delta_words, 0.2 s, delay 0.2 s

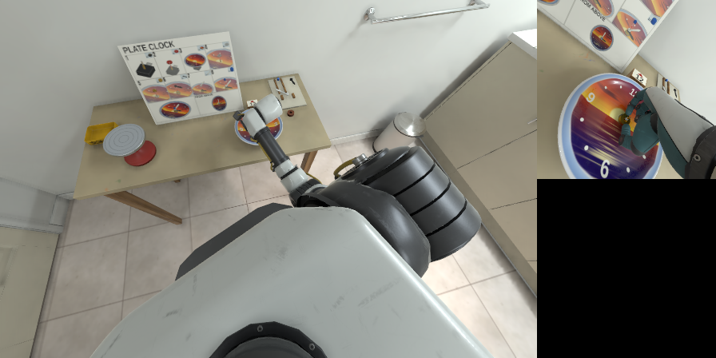R -37 620 539, -1 100 0, -22 0 97, 8, tips 14 30 107, 19 62 108, 7 43 66, -9 40 59, -21 39 54. Base. Head -35 65. Camera 1505, 0 91 42, 100 0 0

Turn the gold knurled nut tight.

R down 1 near 1 cw 19 close 8t505512493i501487493m500501497r500501497l500501498 B500500500 E501500
